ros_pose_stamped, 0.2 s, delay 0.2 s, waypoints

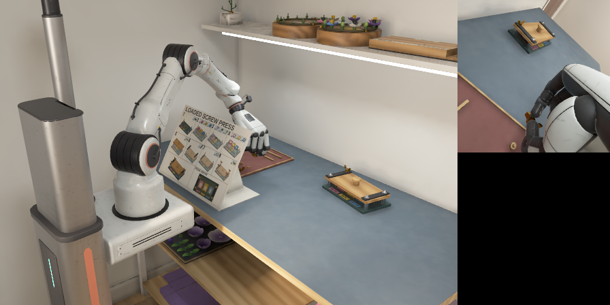R 680 117 71, -1 -3 -100, 3 -100 3, 0, tips 25 51 155, 26 80 157, 9 64 90, -14 61 80, -31 59 73. Base. Camera -556 -1075 799, 62 68 -38, 74 -68 -1
pose: {position: {x: 0.6802, y: 0.1175, z: 0.0712}, orientation: {x: 1.000, y: 0.015, z: -0.005, w: 0.014}}
gripper: {position: 0.0000}
thumb: {thumb_x: 0.0245, thumb_y: 0.0509, thumb_z: 0.1546}
index: {index_x: 0.0257, index_y: 0.0803, index_z: 0.1571}
middle: {middle_x: 0.0088, middle_y: 0.0635, middle_z: 0.0898}
ring: {ring_x: -0.0141, ring_y: 0.0606, ring_z: 0.0800}
little: {little_x: -0.0315, little_y: 0.0589, little_z: 0.0731}
base: {forward: 0.0000, left: 0.0000, turn_left: 0.000}

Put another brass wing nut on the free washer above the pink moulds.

pose: {position: {x: 0.7089, y: 0.0235, z: 0.0809}, orientation: {x: 0.991, y: 0.130, z: 0.002, w: 0.015}}
gripper: {position: 0.0003}
thumb: {thumb_x: 0.0246, thumb_y: 0.0578, thumb_z: 0.1514}
index: {index_x: 0.0270, index_y: 0.0733, index_z: 0.1531}
middle: {middle_x: 0.0088, middle_y: 0.0635, middle_z: 0.0896}
ring: {ring_x: -0.0142, ring_y: 0.0609, ring_z: 0.0793}
little: {little_x: -0.0304, little_y: 0.0589, little_z: 0.0723}
base: {forward: 0.0000, left: -0.0004, turn_left: 0.000}
